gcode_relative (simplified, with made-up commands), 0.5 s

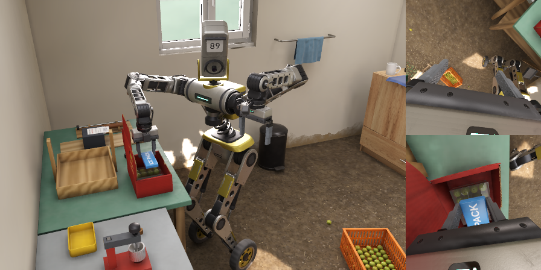R 472 3 118, 0 0 -100, -91 41 0, 55. L 311 482 310, 0 0 -100, 0 -100 0, 110. Base. Camera 1307 1242 909, -62 -65 -43, -72 70 -1

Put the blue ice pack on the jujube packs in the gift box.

T1 G91 G1 X0.3 Y-0.1 Z-53.3 A0.0 B0.0 C0.0 S49.6
